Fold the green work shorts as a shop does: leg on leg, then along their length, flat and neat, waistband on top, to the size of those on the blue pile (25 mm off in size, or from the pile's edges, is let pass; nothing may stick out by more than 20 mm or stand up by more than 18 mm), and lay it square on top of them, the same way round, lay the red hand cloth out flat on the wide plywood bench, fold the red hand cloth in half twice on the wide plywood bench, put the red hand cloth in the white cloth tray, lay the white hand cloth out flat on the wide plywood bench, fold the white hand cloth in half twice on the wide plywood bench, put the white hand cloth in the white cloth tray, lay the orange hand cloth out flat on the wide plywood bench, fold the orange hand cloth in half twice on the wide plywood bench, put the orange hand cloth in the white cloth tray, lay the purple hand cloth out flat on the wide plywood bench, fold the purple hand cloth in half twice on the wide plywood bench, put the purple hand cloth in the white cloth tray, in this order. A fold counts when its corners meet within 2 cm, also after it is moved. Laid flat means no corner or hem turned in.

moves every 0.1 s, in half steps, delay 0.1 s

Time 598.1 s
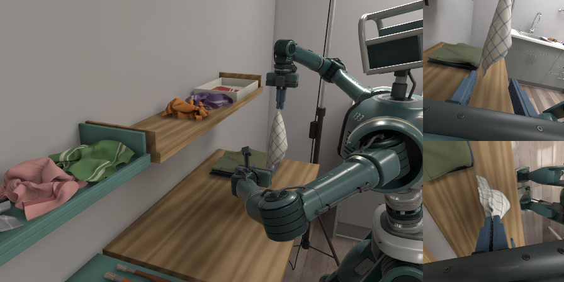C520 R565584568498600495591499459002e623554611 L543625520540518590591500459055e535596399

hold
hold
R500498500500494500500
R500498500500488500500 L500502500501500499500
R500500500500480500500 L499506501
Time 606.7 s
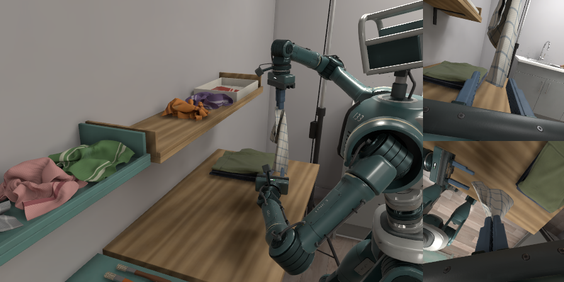C520 R565584568505600503459499591002e620551608 L560637548524489596597500476046e547633420

L503500509
hold
hold
hold
L500500500500500500489
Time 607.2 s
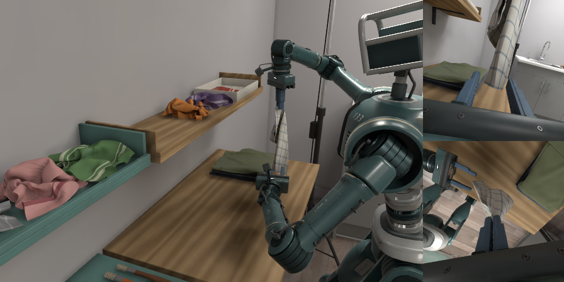C520 R565584568505600503459499591002e620551608 L560637549524490596597500476046e547633422

hold
hold
hold
L500500500500500500488
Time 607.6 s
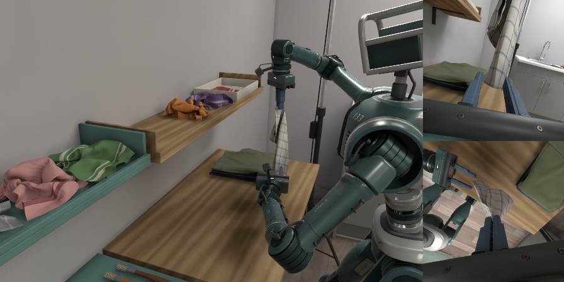C520 R565584568505600503459499591002e620551608 L560637549524490596597500476035e547633422

hold
hold
hold
L500500500500500500489
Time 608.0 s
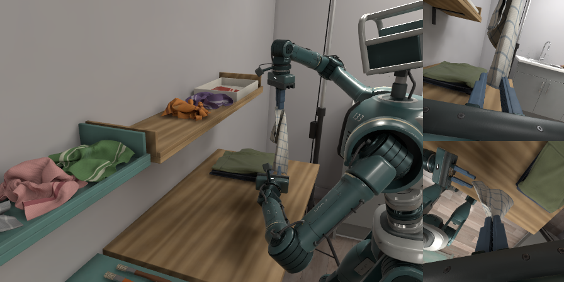C520 R565584568505600503459499591002e620551608 L560637549524490596597500476023e547633422

hold
hold
hold
hold
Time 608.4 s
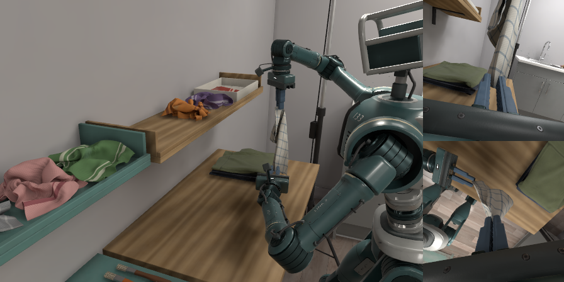C520 R565584568505600503459499591002e620551608 L560637549524490596597500476012e547633422

hold
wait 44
L500500500500500500494
L500500500500500500494
hold
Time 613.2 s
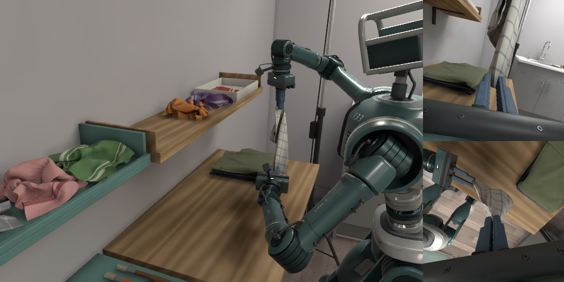C520 R565584568505600503459499591002e620551608 L560637549524490596597500476008e547633422

hold
hold
hold
hold
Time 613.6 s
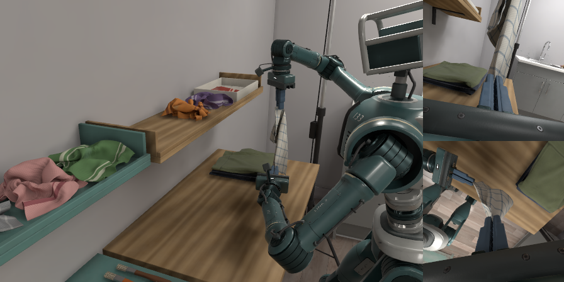C520 R565584568505600503459499591002e620551608 L560637549524490596597500476003e547633422

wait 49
L500500500500500500535
hold
hold
hold
hold
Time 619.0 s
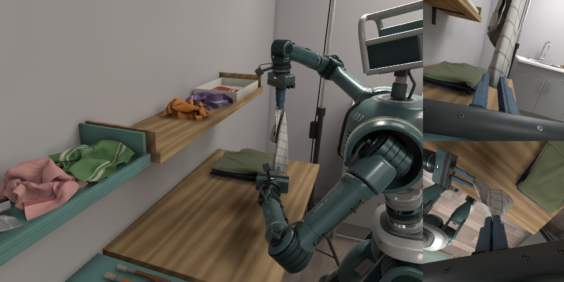C520 R565584568505600503459499591002e620551608 L560637549524490596597500476020e547633422

hold
hold
hold
L501500501
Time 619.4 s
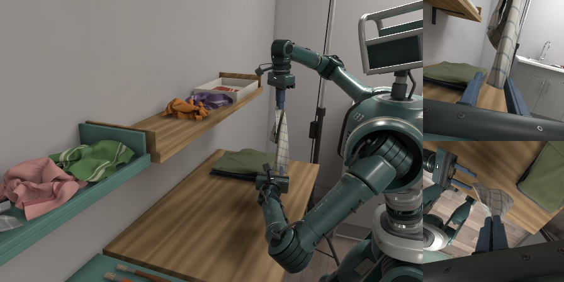C520 R565584568505600503459499591002e620551608 L560637549524490596597500476038e547633422

L501500504
L502500511
L504500516
L504500516
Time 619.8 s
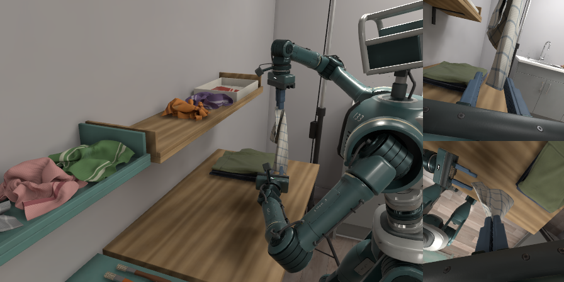C520 R565584568505600503459499591002e620551608 L560637550524490596597500476038e547633423

L502500514
L502500511
hold
hold
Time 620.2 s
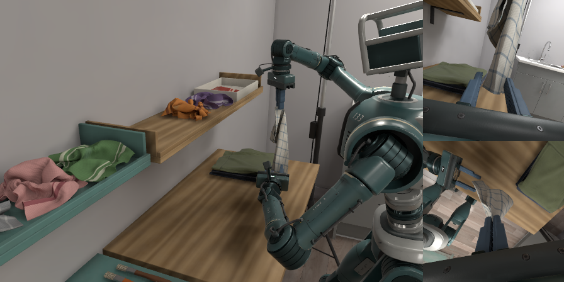C520 R565584568505600503459499591002e620551608 L561637554524490596597500476038e547634426

hold
hold
L500500500500500500462
hold
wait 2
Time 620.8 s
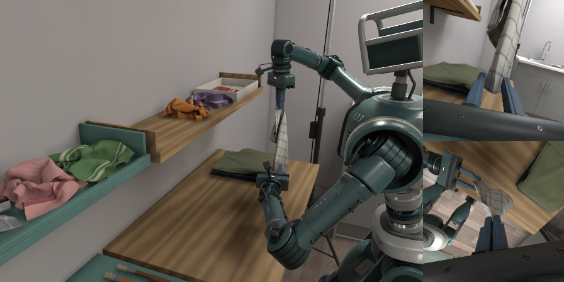C520 R565584568505600503459499591002e620551608 L561637554524490596597500476024e547634426

hold
hold
hold
hold
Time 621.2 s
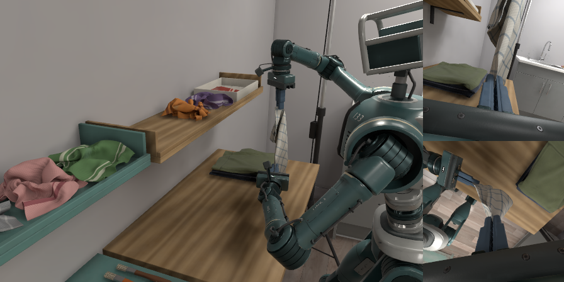C520 R565584568505600503459499591002e620551608 L561637554524490596597500476003e547634426

hold
hold
hold
hold
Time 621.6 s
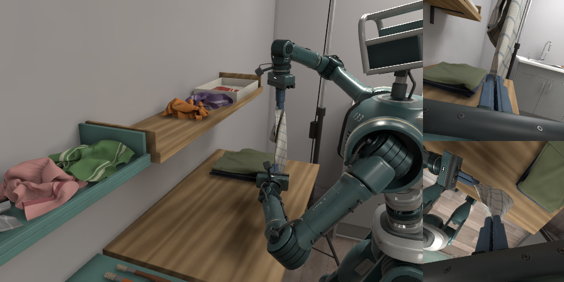C520 R565584568505600503459499591002e620551608 L561637554524490596597500476003e547634426

hold
hold
hold
hold
R499502499500506500500 L497500494497500500500
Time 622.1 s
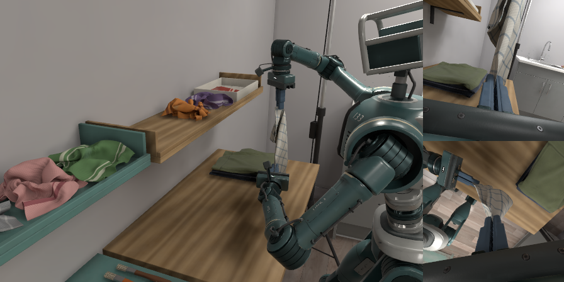C520 R565584568505600503459499591002e620551608 L561637554524490596597500476003e547634426

R499504496499512499500 L495500489493502501500
R499506496499520499500 L491500478490502504500
R497508494497528497500 L488502470487502504500
R497510491497532497500 L487500466484504504500
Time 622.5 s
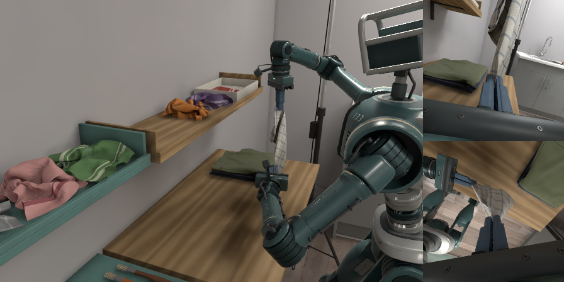C520 R564585568506600501471500596002e620551608 L560637550525496597597500475003e544630424

R497510491497536497500 L486500464483504505500
R496512493496536498500 L486500464483504505500
R495512491496536498500 L487500463484504504500
R496514490497536497500e499498499 L486500464483504505500
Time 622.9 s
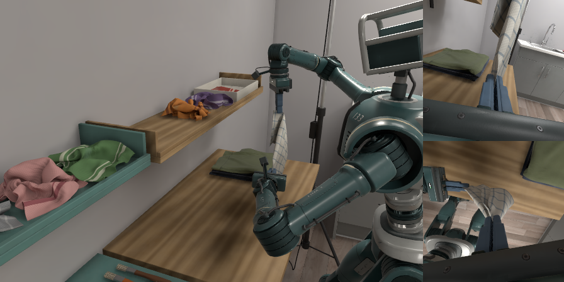C520 R563587566507600497497503600002e619552608 L556637542528509596596500472003e537618417

R498514489497534497500e501494499 L486500464483504505500
R496514490497534497500e501496499 L487500463483504505500
R496514490497536497500 L487500463483504505500
R495516489497536497500 L486498461483502505500
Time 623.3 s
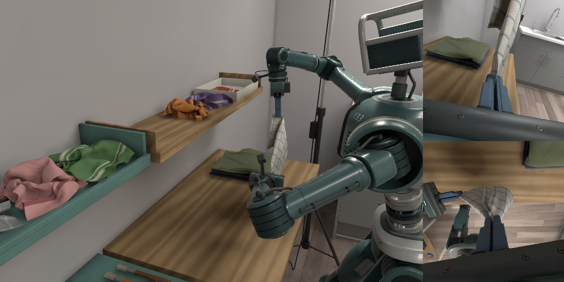C520 R563591563508599493525505597002e619551608 L553637534529522593595500470003e532603412

R496516487496536498500 L486498461486504505500e489426485
R496516487497536497500 L486498461486504505500e493430490
R498518489497534497500 L484498463484504507500
R496520487497534497500 L486498461484504507500
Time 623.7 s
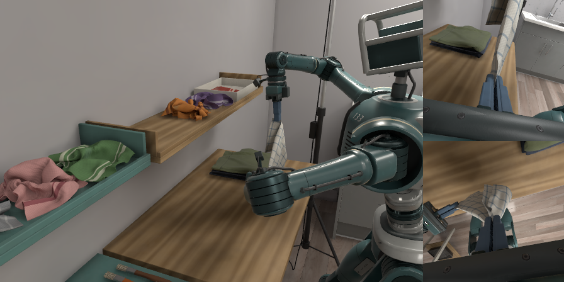C520 R562594561508599488550506586002e619552608 L550636525530534589595500468003e530588408

R496520487497536497500 L486496461483504505500
R496520487496536498500 L486496461483504505500
R498522486496534498500e504500502 L486498461486504505500
R496524484497534497500e500498500 L484496460486502505500
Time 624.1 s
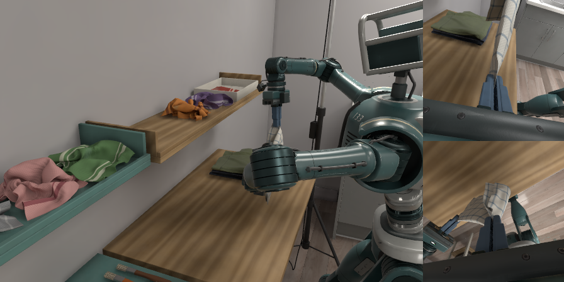C520 R561599558505599484572507569002e619553609 L547635516530546584594500466003e530573406

R496524481497536497500e497502500 L484496460484504507500
R498526483497536497500e500500500 L484496460484504507500
R496524484497536497500e500502500 L486496461483504505500
R495524483497536497500e497504500 L486496461483504505500e516462491
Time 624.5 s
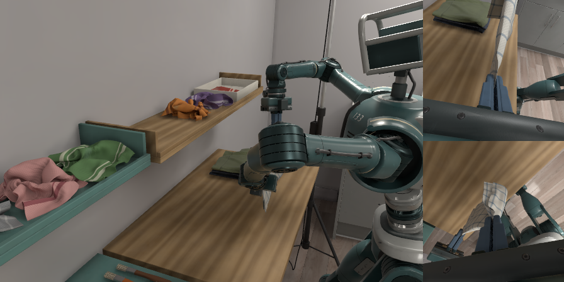C520 R560605554503598481588507547002e619553609 L543634507530556577593500464003e533562404

R496526481497534497500e496504501 L486496461486502505500e518478481
R495528480497534497500e494504500 L486494461489502505500e519488474
R494528479497536497500e493502498 L487494463487502507500e518496472
R494530479496536498500e492502497 L486494464486502505500e518500472
